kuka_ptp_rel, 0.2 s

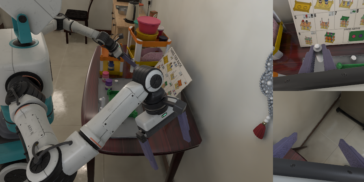R joints 122 84 -91 102 -102 105 -89, 427 -546 1110, 33 -26 -91, -94 -22 -27, 128. L joints 91 52 -96 100 -128 46 53, 663 216 971, 75 -18 -64, -23 -97 0, 20. Torso joints 341. Base. Camera 94 -864 1626, 41 71 -58, 90 -42 12

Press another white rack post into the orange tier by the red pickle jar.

R: PTP_REL {A1 0.01, A2 -0.08, A3 0.01, A4 -0.10, A5 0.01, A6 0.03, A7 -0.03}
L: PTP_REL {A1 1.80, A2 3.01, A3 -0.82, A4 -2.40, A5 2.41, A6 -0.18, A7 -1.95}
L: GRIP(9.5)
